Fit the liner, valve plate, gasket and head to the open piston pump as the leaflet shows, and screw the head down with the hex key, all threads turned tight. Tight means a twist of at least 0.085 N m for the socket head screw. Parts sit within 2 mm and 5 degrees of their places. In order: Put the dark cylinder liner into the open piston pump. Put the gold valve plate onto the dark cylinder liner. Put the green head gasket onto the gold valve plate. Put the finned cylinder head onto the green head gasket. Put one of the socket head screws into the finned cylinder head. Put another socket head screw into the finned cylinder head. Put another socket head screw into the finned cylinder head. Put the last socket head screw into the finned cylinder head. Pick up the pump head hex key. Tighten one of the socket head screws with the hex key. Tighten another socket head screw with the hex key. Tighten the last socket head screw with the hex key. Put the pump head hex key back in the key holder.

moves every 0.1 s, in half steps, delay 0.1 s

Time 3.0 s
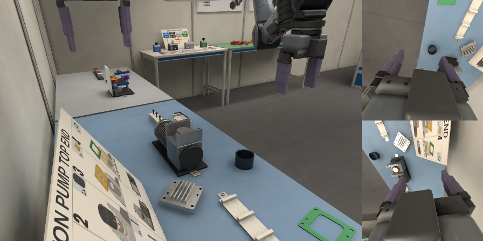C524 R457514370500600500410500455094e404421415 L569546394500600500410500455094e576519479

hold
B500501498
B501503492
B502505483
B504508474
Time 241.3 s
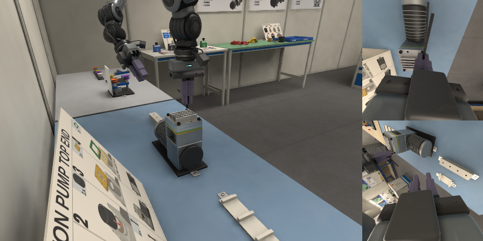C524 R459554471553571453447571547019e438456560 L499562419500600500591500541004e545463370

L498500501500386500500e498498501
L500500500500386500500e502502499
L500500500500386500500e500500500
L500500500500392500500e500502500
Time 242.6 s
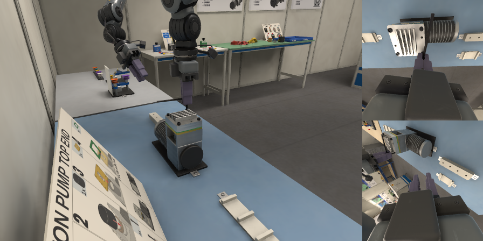C524 R459554471553571453447571547019e438456560 L499563419500600500476500597004e545464370

L500508500498550501500
L500502500500592500500e488470504
L500500500500612500500
L500500500500616500500
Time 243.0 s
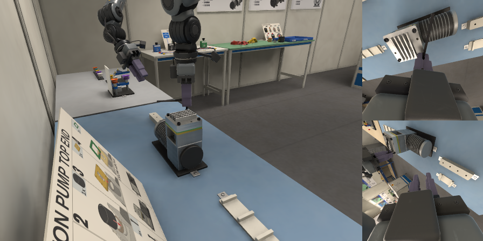C524 R459554471553570453447571547019e438456560 L499564419500600500512500599004e544462371

L500500500500614500500e484460509
L500500500500614500500
L500500500500616500500
Re499500498 L500500500500616500500e482462516
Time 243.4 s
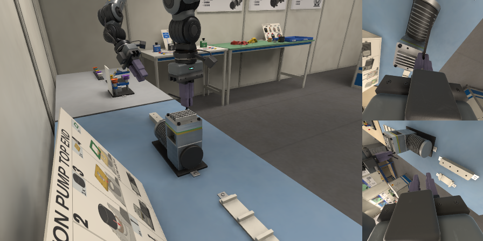C524 R459554471553570453447571547019e438456560 L499564419500600500584499554004e540454373

L500500500500616500500
L500500500500616500500
L500500500501614502500e493480507
L500500500501614502500e500496500
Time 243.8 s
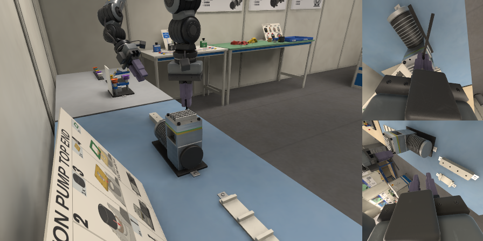C524 R459554471553570453447571547019e438456560 L499564419501600500595499469004e536446377

L500500500500616500500e498498501
L500500500500616500500e498498501
L500500500500616500500e502504496
L500500500500616500500e500504500
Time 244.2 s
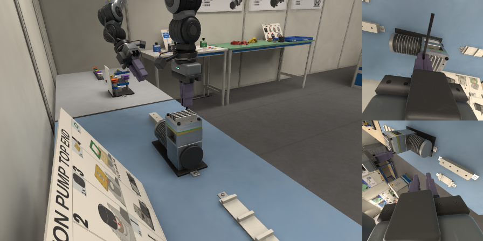C524 R459554471553571453447571547019e438455560 L499564419500600500536500407004e536445377

L500500500500614500500e498496501
L500502500500614500500e500500497
L500502500500616500500e500498497
L500500500502616499500e500498497
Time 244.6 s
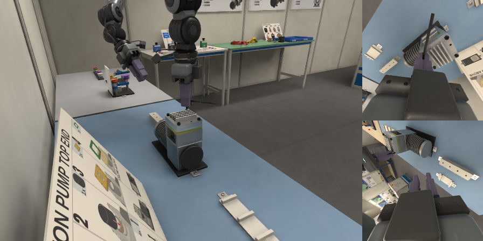C524 R459554471553571453447571547019e438456560 L499564419500600500452500412004e536446377

L500502500502616499500e502504496
L500502500500616500500e500500497
L500502500501616502500e500500500
L500500500500606500500
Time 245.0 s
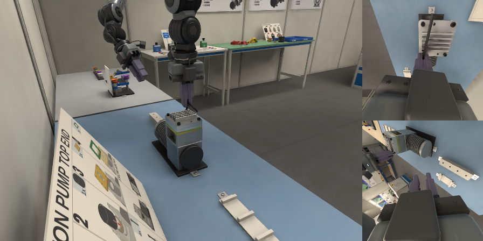C524 R459554471553571453447571547019e438456560 L499564419500600500402500482004e536446377

L500494500500560500500
L500486500500506500500
L500486500500448500500
L500494500500406500500
